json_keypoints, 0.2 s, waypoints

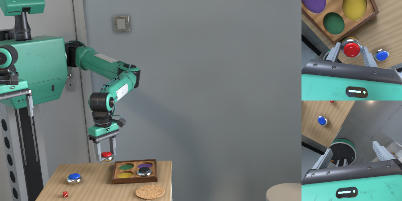R 578 -310 276, 0 0 -100, 0 -100 0, 110. L 681 -22 73, -1 0 -100, 6 -100 0, 58. Camera 1919 -841 669, -73 63 -26, 66 75 -6
{"right": {"points": [578.6, -310.0, 396.4, 578.4, -244.9, 276.5, 578.4, -374.9, 276.4]}, "left": {"points": [682.2, -21.5, 192.8, 684.0, -60.6, 72.9, 678.9, 17.4, 72.8]}}

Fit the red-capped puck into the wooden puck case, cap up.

{"right": {"points": [578.9, -310.1, 395.8, 578.7, -245.0, 275.8, 578.8, -375.0, 275.8]}, "left": {"points": [728.3, -13.8, 201.6, 730.4, -48.0, 81.7, 725.9, 20.0, 81.6]}}
